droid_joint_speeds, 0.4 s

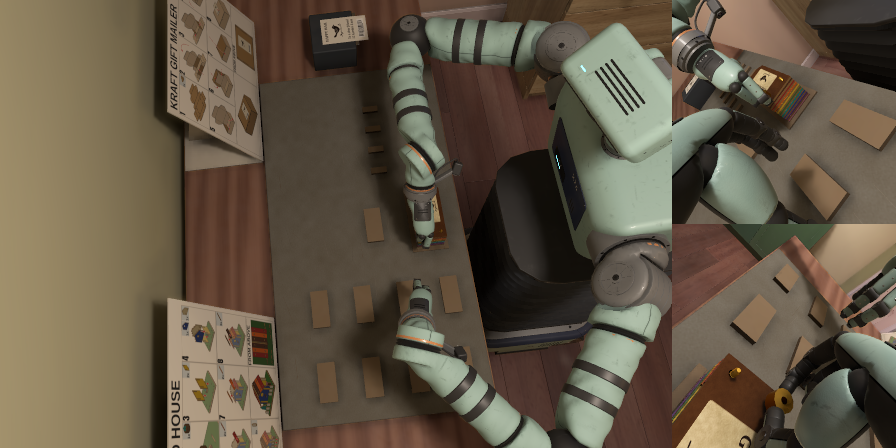R joints 81 45 -68 120 94 -66 26, 385 27 72, -1 -1 -100, 10 99 -1, 6, tips 15 26 90, 15 51 91, 6 38 52. L joints 56 72 -36 113 -94 92 100, 424 202 114, 0 0 -100, 20 98 0, 71, tips 13 2 104, 18 -81 105, 3 -81 105. Torso joints 193. Base. Camera 561 431 1248, 1 -36 -93, -99 11 -5

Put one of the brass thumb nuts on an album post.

[0.26, -0.26, -0.31, 0.40, -0.72, -1.30, 3.27, 1.00, 0.000, 0.000, 0.000, 0.000, 0.000, 0.000, 0.000, 0.000, 0.000, 0.00, 0.00, 0.00, 0.00, 0.00, 0.00, 0.00, 0.12, 0.000, 0.000, 0.000, 0.000, 0.000, 0.000, 0.000, 0.000, 0.000, 0.000, 0.000, 0.000, 0.000]
